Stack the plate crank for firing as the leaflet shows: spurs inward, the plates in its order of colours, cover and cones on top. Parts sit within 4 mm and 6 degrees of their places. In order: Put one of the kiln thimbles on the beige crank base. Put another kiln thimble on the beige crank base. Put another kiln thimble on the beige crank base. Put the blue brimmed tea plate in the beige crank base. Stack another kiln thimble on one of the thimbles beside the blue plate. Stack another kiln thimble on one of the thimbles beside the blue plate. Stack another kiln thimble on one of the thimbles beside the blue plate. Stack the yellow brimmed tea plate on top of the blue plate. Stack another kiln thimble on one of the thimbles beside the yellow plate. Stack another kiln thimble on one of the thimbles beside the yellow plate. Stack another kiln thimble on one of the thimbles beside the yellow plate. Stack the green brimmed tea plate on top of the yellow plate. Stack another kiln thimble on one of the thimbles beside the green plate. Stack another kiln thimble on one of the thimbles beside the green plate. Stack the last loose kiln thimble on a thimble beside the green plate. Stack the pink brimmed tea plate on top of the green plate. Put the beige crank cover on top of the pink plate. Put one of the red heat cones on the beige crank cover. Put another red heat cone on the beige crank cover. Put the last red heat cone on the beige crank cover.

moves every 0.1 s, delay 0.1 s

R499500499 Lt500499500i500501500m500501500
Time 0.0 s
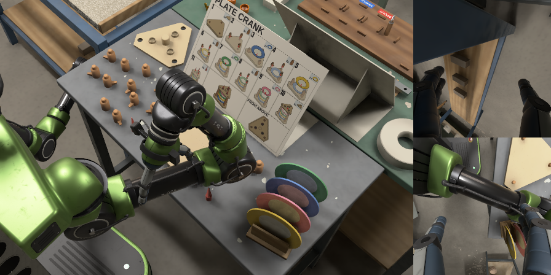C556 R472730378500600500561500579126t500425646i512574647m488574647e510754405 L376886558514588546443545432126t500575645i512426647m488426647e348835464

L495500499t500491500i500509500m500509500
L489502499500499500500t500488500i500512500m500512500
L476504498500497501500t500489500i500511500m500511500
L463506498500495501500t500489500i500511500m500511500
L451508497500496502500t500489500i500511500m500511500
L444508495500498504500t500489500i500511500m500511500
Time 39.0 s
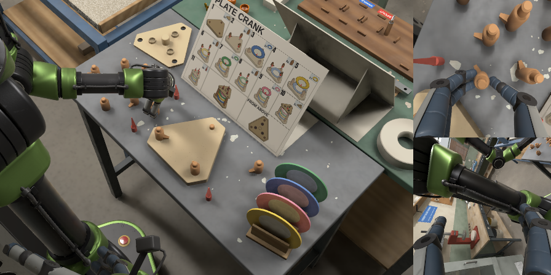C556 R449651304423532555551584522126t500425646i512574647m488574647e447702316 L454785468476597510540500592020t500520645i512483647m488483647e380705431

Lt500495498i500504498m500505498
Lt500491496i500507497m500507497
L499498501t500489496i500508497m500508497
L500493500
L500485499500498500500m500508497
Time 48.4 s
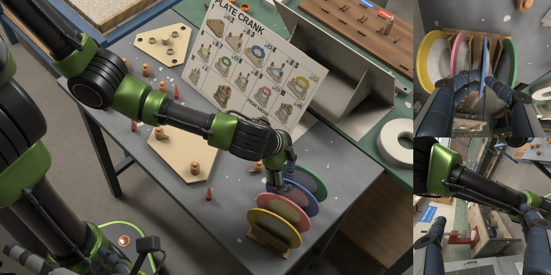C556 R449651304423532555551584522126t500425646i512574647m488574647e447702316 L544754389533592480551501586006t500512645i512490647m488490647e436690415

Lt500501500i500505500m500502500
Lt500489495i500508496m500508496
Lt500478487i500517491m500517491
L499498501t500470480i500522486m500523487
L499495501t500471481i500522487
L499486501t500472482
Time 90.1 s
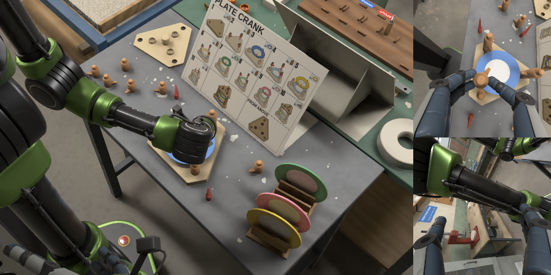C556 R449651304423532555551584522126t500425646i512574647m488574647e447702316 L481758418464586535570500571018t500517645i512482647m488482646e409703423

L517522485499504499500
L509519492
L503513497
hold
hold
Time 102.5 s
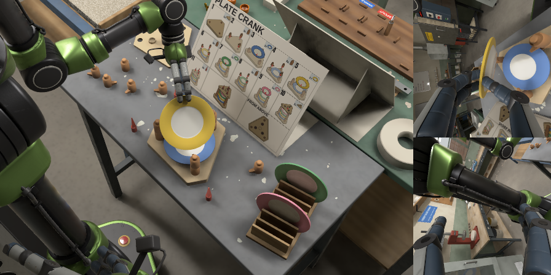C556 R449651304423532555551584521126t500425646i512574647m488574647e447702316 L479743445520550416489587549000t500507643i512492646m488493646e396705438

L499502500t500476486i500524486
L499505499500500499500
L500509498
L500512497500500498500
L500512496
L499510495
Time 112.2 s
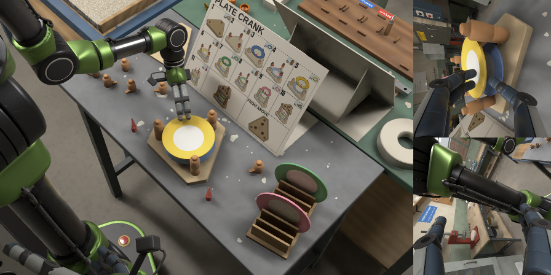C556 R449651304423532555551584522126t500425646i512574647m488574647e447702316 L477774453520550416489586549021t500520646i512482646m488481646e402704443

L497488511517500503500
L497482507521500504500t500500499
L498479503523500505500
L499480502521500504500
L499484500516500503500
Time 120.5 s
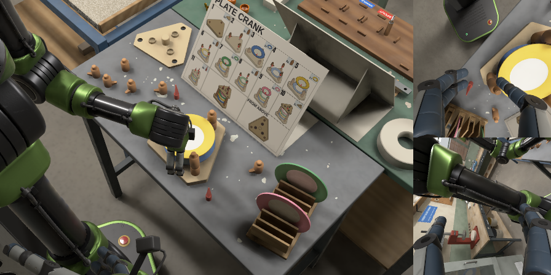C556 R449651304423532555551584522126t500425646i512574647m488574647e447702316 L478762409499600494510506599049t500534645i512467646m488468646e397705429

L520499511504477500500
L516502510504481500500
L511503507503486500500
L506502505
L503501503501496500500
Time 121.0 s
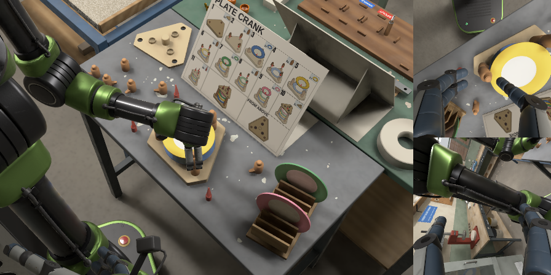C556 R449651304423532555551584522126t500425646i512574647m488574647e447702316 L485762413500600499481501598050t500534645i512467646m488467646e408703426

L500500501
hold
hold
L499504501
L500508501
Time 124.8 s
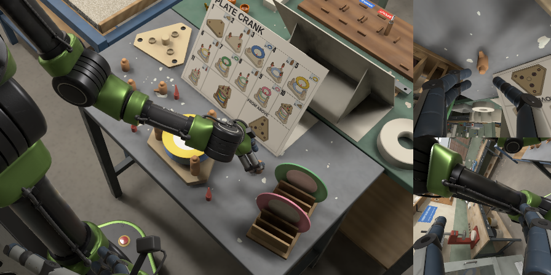C556 R449651304423532555551584522126t500425646i512574647m488574647e447702316 L529774418548588504490500600037t500528646i512473646m488474647e425697422

L502500501
hold
hold
hold
L499505501
L500511501500499499500
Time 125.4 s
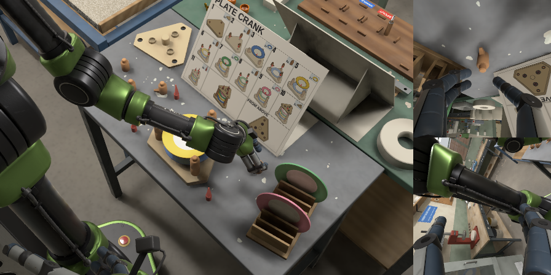C556 R449651304423532555551584522126t500425646i512574647m488574647e447702316 L530774418550587504491500600037t500528646i512473646m488474647e426697421

L500520501
L500525501
L499526501501499500500
L499520501
L498513501
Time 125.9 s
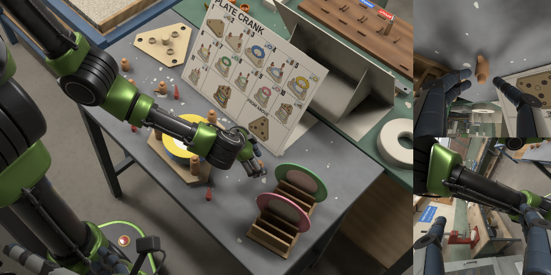C556 R449651304423532555551584522126t500425646i512574647m488574647e447702316 L531782418550586505490500599037t500528646i512473646m488474647e431694420

L498506501
hold
hold
hold
hold
Lt500494500i500505500m500505500
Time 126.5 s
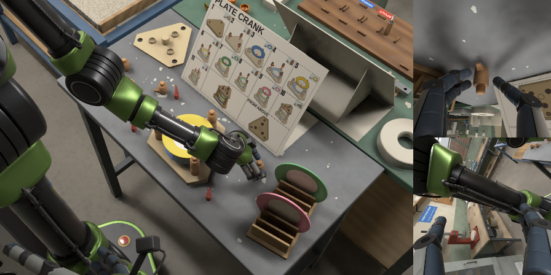C556 R449651304423532555551584522126t500425646i512574647m488574647e447702316 L531786418550586506489499599037t500528646i512473646m488474647e434692419

hold
Lt500494500m500505500
Lt500494500i500505500m500505500
Lt500494500m500505500
Lt500494500i500505500m500505500
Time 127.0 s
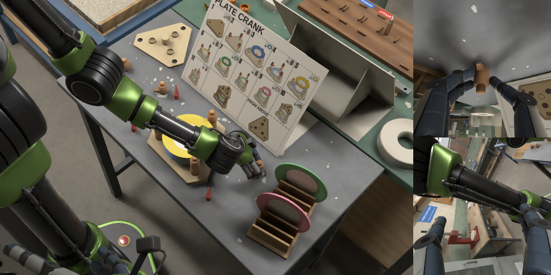C556 R449651304423532555551584522126t500425646i512574647m488574647e447702316 L531786418550586506489499599023t500520646i512479646m488480647e434692419

Lt500499499i500499500m500502500
Lt500495498i500503499m500503499
Lt500491496i500506498m500506498
Lt500488495i500509497m500508497
Lt500489496m500508497
Li500509497m500508497
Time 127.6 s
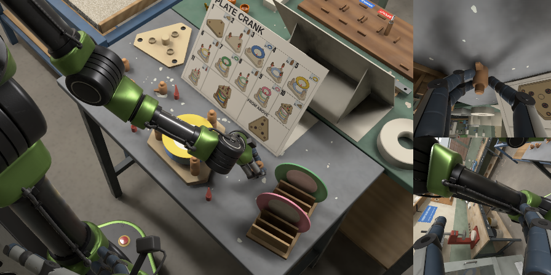C556 R449651304423532555551584522126t500425646i512574647m488574647e447702316 L531786418550586506489499599019t500517645i512480646m488482647e434692419

L499498501
L499496501
L498491501
L497483502500499500500
L492473506500497500500
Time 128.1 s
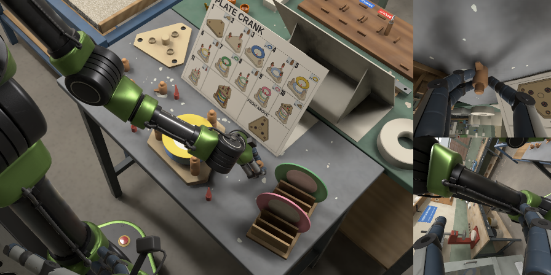C556 R449651304423532555551584522126t500425646i512574647m488574647e447702316 L531785419550586506489499599018t500517645i512480646m488482646e433693419

L485464513500494500500
L476459522499491500500
L467457531499489500500
L460458537500487500500
L457459541500486500500
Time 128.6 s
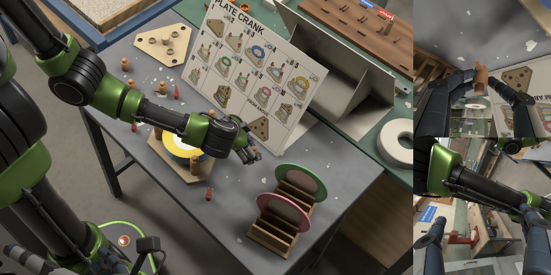C556 R449651304423532555550584522126t500425646i512574647m488574647e447702316 L525771424549587510481500598018t500517645i512480646m488482646e420699424

L455462544500486500500
L454464545500486500500
L455469544500487500500
L458477541500488500500
L465488534501490500500
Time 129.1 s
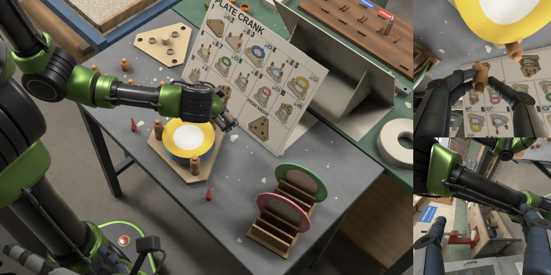C556 R449651304423532555550584522126t500425646i512574647m488574647e447702316 L507756441547587518463500593018t500517645i512480646m488482646e402704430

L474500525501492500500
L484508516501494500500
L491511509
L495510504
L497506502t500491498i500510497
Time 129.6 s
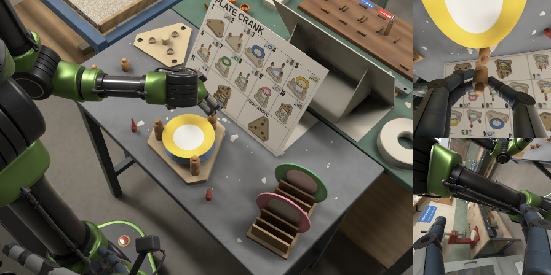C556 R449651304423532555551584522126t500425646i512574647m488574647e447702316 L497755451544587523454500589018t500517645i512480646m488482646e395705432

hold
hold
hold
L500502501498500501500
L501504502497499503500
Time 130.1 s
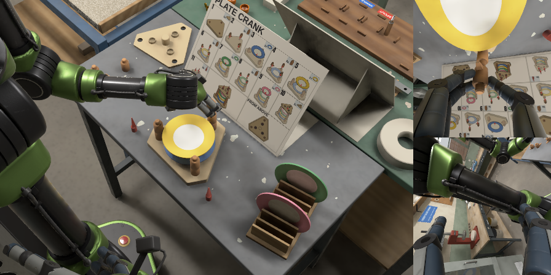C556 R449651304423532555551584522126t500425646i512574647m488574647e447702316 L497757451544587524453500588018t500517646i512480646m488483646e394705432

L501507503496499504500
L501509504496499504500
L500511503497499503500
L500511501
L499509501
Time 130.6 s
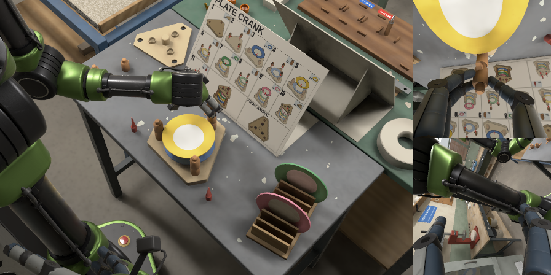C556 R449651304423532555551584522126t500425646i512574647m488574647e447702316 L497760452540589520452502588018t500517646i512480646m488483646e397705432

L499507501
hold
hold
hold
L498502500t500493497i500507497m500505498
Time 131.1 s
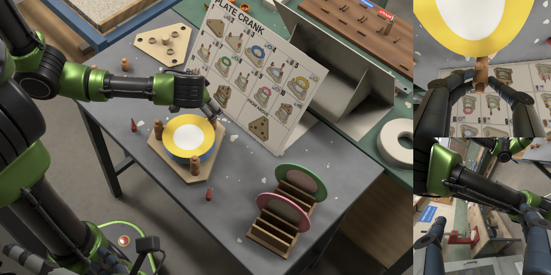C556 R449651304423532555551584522126t500425646i512574647m488574647e447702316 L497763452540590520452502588018t500517646i512480646m488483646e398705432

Lt500498499i500503499m500502499
Lt500501500i500499500m500499500
Lt500502500i500498500m500498500
L498496501t500503500i500496500m500497500
L498488501t500504500i500496500m500496500
L499477501t500509500i500493500m500492500
L498469501500500501500i500496500m500494500
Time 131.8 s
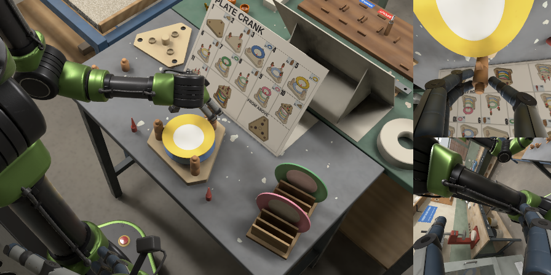C556 R449651304423532555550584522126t500425646i512574647m488574647e447702316 L497762452539590520452502588026t500521646i512476646m488479646e398705432

L494466504500501503500i500498500
L487469507500503505500
L475480514499506509500
L464491521498508512500
L453502528497510516500
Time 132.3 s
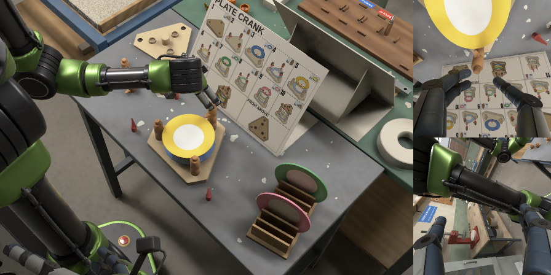C556 R449651304423532555550584522126t500425646i512574647m488574647e447702316 L494751454535592518454500589038t500528646i512473646m488473646e396705432

L445509532497511518500
L440515534497512520500
L439518534498513521500
L439520534498513521500
L440521535498513521500
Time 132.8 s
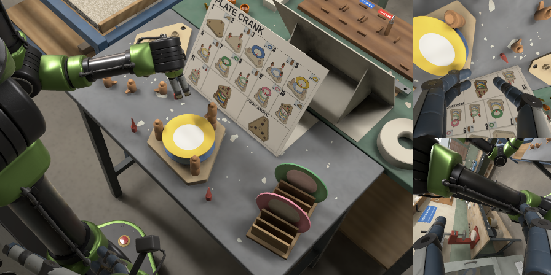C556 R449651304423532555551584522126t500425646i512574647m488574647e447702316 L472754465514599510469495595038t500528646i512473646m488473646e384705432

L439522534498513521500
L439522534498513521500
L439522534498513521500
L439521534497513521500
L439521534497513521500
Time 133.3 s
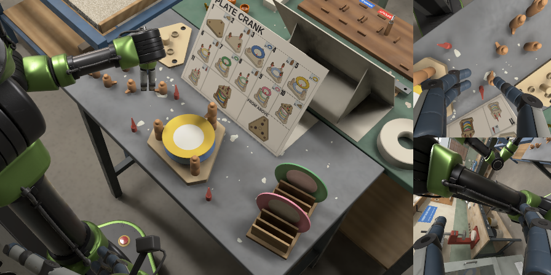C556 R449651304423532555551584522126t500425646i512574647m488574647e447702316 L447763478486599505489493599038t500528646i512473646m488473646e376704428

L439521534498513521500
L441520533498513520500
L445519531498512519500
L455515526499510516500
L466512519499507512500
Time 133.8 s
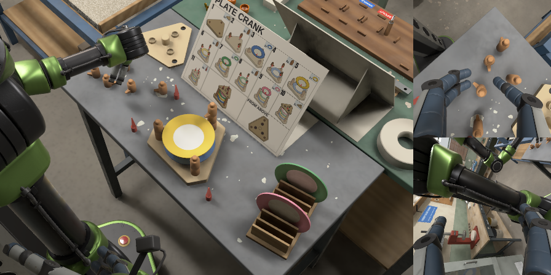C556 R449651304423532555551584521126t500425646i512574647m488574647e447702316 L423771491460591505509498600038t500528646i512473646m488473646e374704423

L480507511500504507500
hold
L496501502
hold
hold
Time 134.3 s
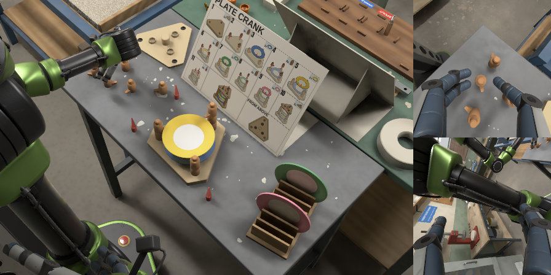C556 R449651304423532555551584521126t500425646i512574647m488574647e447702316 L414774496451587507515500599038t500528646i512473646m488473646e375704421

hold
L499505500500501500500
L500512500
L500521500
L500527500
L500526500
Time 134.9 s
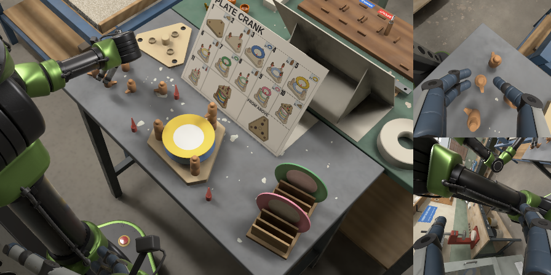C556 R449651304423532555551584522126t500425646i512574647m488574647e447702316 L414777496450587508516500599038t500528646i512473646m488473646e375704422

L499522499
L499514500
L499507500
L499502500
hold
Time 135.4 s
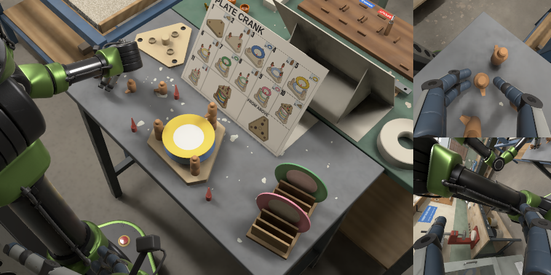C556 R449651304423532555551584521126t500425646i512574647m488574647e447702316 L414785496450586508516500599038t500528646i512473646m488473646e377704424

hold
Lt500495500i500504500m500504500
hold
Lt500495500i500504500m500504500
Lt500495500i500504500m500504500
Lt500495500i500504500m500504500
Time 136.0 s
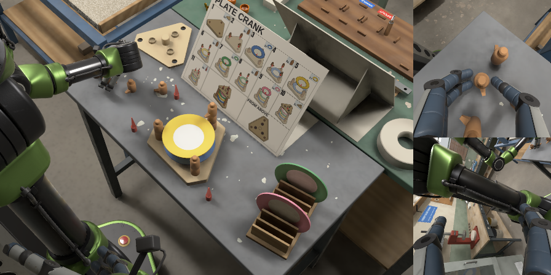C556 R449651304423532555551584521126t500425646i512574647m488574647e447702316 L414785496450587508516500599030t500524646i512476646m488477646e377704424

Lt500495500i500504500m500504500
Lt500495500i500504500m500504500
Lt500500499i500504501m500499501
Lt500501499i500501500m500499500
Lt500495498i500502499m500503499
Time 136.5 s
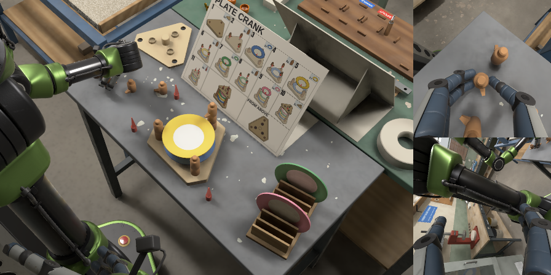C556 R449651304423532555551584522126t500425646i512574647m488574647e447702316 L414785496450587508516500599022t500519646i512481647m488480647e377704424

L499499500t500490497i500504498m500507498
L499498500t500492499i500503499m500505499
L500492500t500493498i500504498m500506498
L501485498500501500500i500505498m500507498
L505476493500503500500
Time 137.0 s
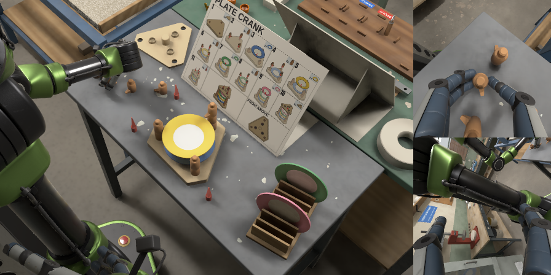C556 R449651304423532555551584521126t500425646i512574647m488574647e447702316 L414785496450586508516500599020t500517645i512481646m488480647e377704424

L510469485500505500500
L518465476500506500500
L526464466500508500500
L532465458500509500500t500492497i500507498m500508497
L536467453500509500500t500491497m500509497
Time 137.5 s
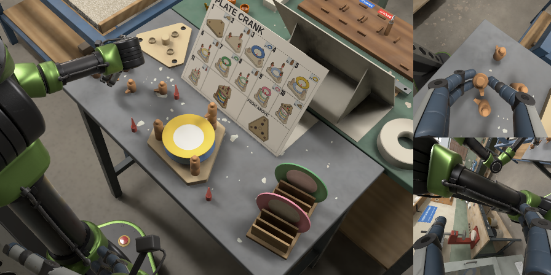C556 R449651304423532555551584522126t500425646i512574647m488574647e447702316 L420773489451586511522500597019t500517645i512481646m488480647e372703423

L538469450499509500500i500508498m500510497
L540471449499510500500
L541473448499510500500
L541475447499510500500m500509497
L542477446499509500500
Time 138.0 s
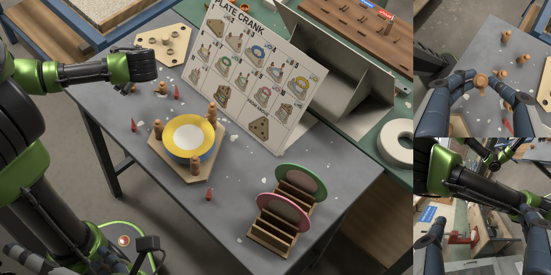C556 R449651304423532555551584522126t500425646i512574647m488574647e447702316 L436761470453586519536499593019t500517645i512482646m488480646e371704430

L542479446499509500500
L541483448499509500500
L538488452499509500500
L531496460499507500500
L522506470499505500500
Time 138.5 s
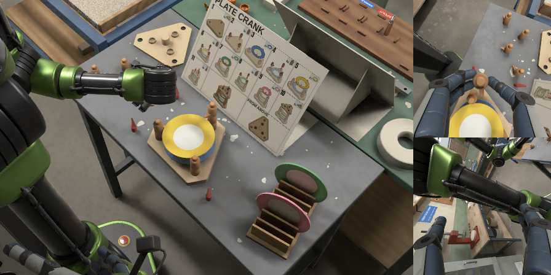C556 R449651304423532555551584522126t500425646i512574647m488574647e447702316 L453753450456586525548499588019t500517645i512482646m488480646e384705433

L514511481499504500500
L507513491t500494498i500505498m500507498
L502510496
L500506499
hold
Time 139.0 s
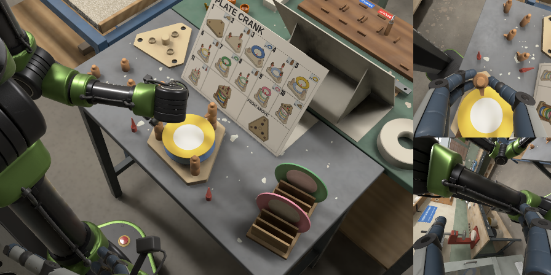C556 R449651304423532555551584522126t500425646i512574647m488574647e447702316 L460756442457586527553500585019t500517645i512482646m488480646e390705432

hold
hold
L499501501499498498500
L499504502498497497500
L499507503497496496500
L500509503497495496500
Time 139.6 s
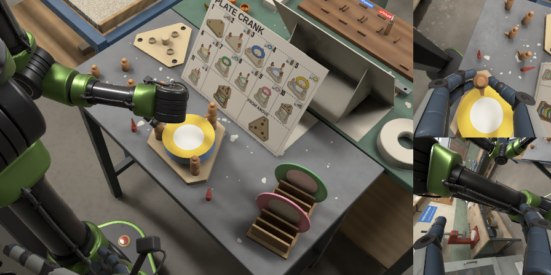C556 R449651304423532555551584522126t500425646i512574647m488574647e447702316 L460758442458587525552500586019t500517645i512482646m488480646e390705432

L499510502
L499511501
L498509501
L498507501
hold
